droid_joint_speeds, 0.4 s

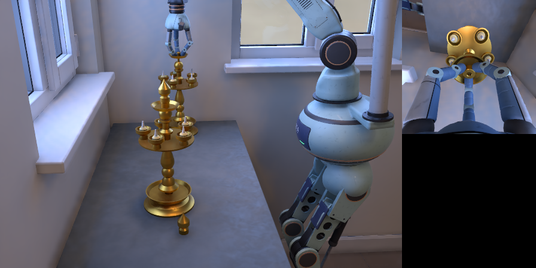R joints 22 30 75 1 70 -1, 529 -211 330, 0 -2 -100, 94 -35 0, 18, tips 0 -16 145, 15 7 145, -17 9 146. Torso joints 308. Base. Camera 525 1345 648, -5 -92 -39, -100 5 -1

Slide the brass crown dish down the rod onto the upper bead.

[-0.01, 0.01, 0.04, 0.00, -0.06, 0.00, 0.98, 0.000, 0.000, 0.000, 0.000, 0.000, 0.000, 0.000, 0.000, 0.000, 0.000, 0.000, 0.000, 0.000]
